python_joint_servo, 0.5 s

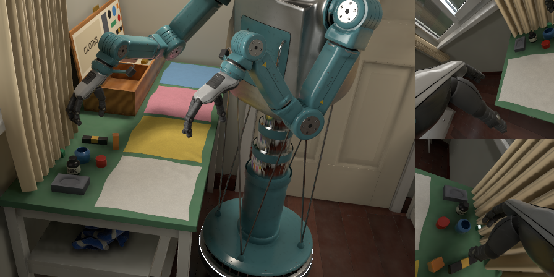R joints 35 24 -23 90 21 -73 18, 578 -243 845, -1 -1 -100, 100 6 -1, 62, tips 15 8 124, 21 85 125, 4 85 126. L joints 21 -3 -23 131 -12 -110 17, 431 116 949, 0 0 -100, -100 0 0, 96, tips 15 12 123, 21 -106 124, 4 -106 125. Torso joints 318. Base. Camera 1072 846 1493, -57 -64 -52, -77 63 7
right.servo_j([0.609, 0.417, -0.405, 1.571, 0.366, -1.267, 0.321])
right.gripper.move(0.062)
right.move_thumb(0.015, 0.008, 0.124)
right.move_index(0.021, 0.085, 0.125)
right.move_middle(0.004, 0.085, 0.126)
left.servo_j([0.368, -0.050, -0.407, 2.279, -0.211, -1.924, 0.288])
left.gripper.move(0.096)
left.move_thumb(0.015, 0.012, 0.123)
left.move_index(0.021, -0.106, 0.124)
left.move_middle(0.004, -0.106, 0.125)
torso.move(0.318)
base.move(0.000, 0.000, 0.000)

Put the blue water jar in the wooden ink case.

right.servo_j([0.722, 0.294, -0.468, 1.207, 0.364, -1.025, 0.205])
right.move_thumb(0.015, 0.009, 0.124)
left.servo_j([0.368, -0.051, -0.406, 2.279, -0.210, -1.924, 0.288])
